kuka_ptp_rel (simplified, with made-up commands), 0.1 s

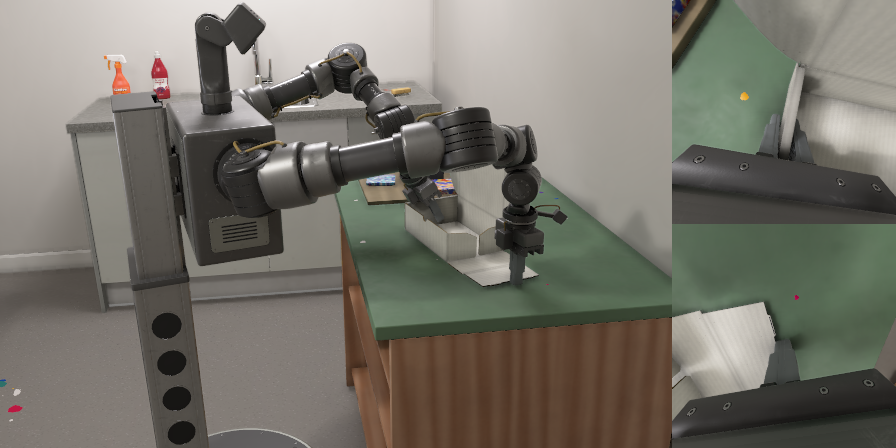R joints 106 29 -119 81 -71 17 -41, 598 -301 13, 0 0 -100, 2 -100 0, 0. L joints 110 5 -121 100 -64 -15 5, 599 84 28, 49 6 -87, 2 -100 -5, 13. Torso joints 646. Base. Camera -153 -1461 652, 28 89 -35, 95 -31 -4

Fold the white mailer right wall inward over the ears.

R: PTP_REL {A1 0.46, A2 -0.03, A3 0.09, A4 0.17, A5 -0.33, A6 0.31, A7 0.09}
L: PTP_REL {A1 -0.06, A2 -0.05, A3 -0.02, A4 -0.07, A5 0.01, A6 -0.02, A7 -0.01}
